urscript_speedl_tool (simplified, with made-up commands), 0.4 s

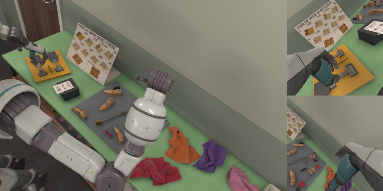R 178 844 755, 0 100 0, 46 0 89, 119, tips 21 -14 152, 30 130 154, 6 130 155. L -601 1216 1337, -7 100 -5, -87 -9 -49, 19, tips 22 -38 153, 33 -78 154, 9 -78 154. Base. Camera 1303, 9 74 67, 99 -13 0

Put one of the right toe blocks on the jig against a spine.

right: speedl(in_tool([0.000, 0.000, 0.000, 0.00, 0.00, 0.00]), a=5)
right: rq_move(0)
right: set_thumb([0.000, 0.000, 0.000])
right: set_index([0.000, 0.000, 0.000])
right: set_middle([0.000, 0.000, 0.000])
left: speedl(in_tool([0.001, 0.010, -0.093, 0.00, 0.00, 0.00]), a=5)
left: rq_move(214)
left: set_thumb([0.000, 0.000, 0.000])
left: set_index([0.000, 0.000, 0.000])
left: set_middle([0.000, 0.000, 0.000])
set_base([0.000, 0.000, 0.000])
